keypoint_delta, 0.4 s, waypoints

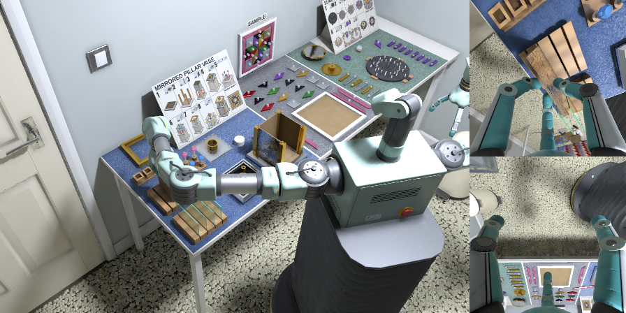R 828 1074 1206, 0 100 0, -98 0 -21, 142, tips 0 -82 147, 71 41 147, -71 41 147. L -255 1210 1041, 0 100 1, 74 -1 67, 22, tips 0 19 147, 16 -10 146, -16 -10 146. Base. Camera 1329, 0 73 68, 100 -1 0

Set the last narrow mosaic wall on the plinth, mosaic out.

R500500500t500500500m500500500 L500500500494501495506501506t500495500i497502500m503502500 B500500500
